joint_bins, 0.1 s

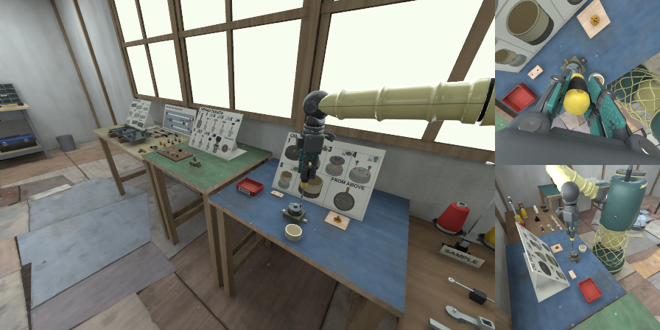R joints 134 37 55 98 -57 -82 -42, 741 -184 223, 0 0 -100, -100 1 0, 31. Torso joints 494. Base. Camera 141 4 552, 89 4 -46, 5 -100 0

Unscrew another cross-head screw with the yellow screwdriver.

123 130 135 128 124 124 87 50 128 128 128 128
